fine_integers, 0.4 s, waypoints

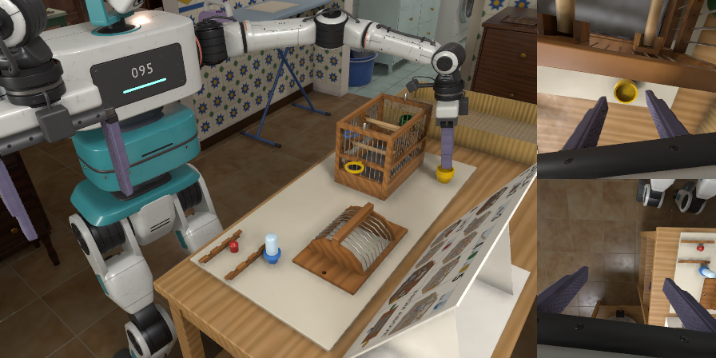R 420 -260 319, 0 0 -100, 0 100 0, 128. L 553 595 82, 14 7 -99, -43 90 0, 65. Base. Camera 968 -373 670, -64 54 -55, 67 74 -5
41978,-25971,31934,-4,-31414,-6,12800,55337,59520,8192,-6581,29171,582,6492,0,0,0

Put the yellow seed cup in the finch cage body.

41983,-25961,31934,-4,-31410,-4,12800,55350,59482,4732,-6725,29131,467,6492,-16,-1,3
